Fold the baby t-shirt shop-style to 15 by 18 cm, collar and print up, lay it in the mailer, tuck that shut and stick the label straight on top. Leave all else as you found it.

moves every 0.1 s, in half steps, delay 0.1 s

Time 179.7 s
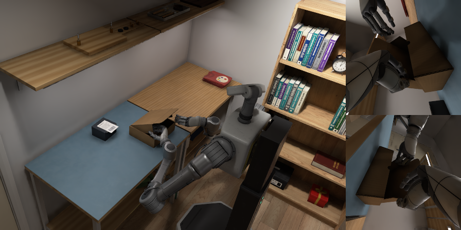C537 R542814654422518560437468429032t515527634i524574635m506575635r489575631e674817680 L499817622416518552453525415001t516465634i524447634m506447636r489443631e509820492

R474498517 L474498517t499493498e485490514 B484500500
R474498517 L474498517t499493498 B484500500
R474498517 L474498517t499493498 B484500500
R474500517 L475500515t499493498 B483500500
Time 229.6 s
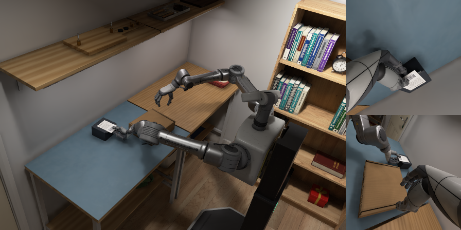C537 R515800674494600498405494469049t513518634i525583635m506584635r489584631e629742693 L440826629412500547500400500002t517460634i525442636m506441635r489441632e501750538

R509496540502482499500 Lt501496501
R505498518 Lt500497499i499503499m500501499r500504500
Lt501493497i499504498r500504500
R501498496500500500500 Lt501493497m500501499
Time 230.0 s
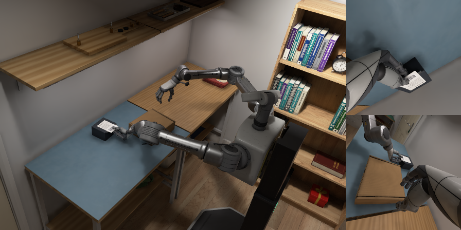C537 R517799683495600498409494458049t513518634i525583635m506584635r489584631e629744693 L440826629412500547500400500000t517458635i525444636m507444636r489445632e501750538

Lt501491497i499506498m500503499
Lt501492498m500504499
Lt501492498
Lt501492498
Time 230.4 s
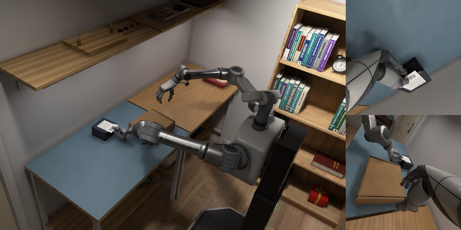C537 R517799683495600497409494458049t513518634i525583635m506584635r489584631e629744693 L440826629412500547500400500000t517458634i525445636m507445635r489449631e501750538

R501498496 L501498496t501492497
Lt501492497
hold
R501496496
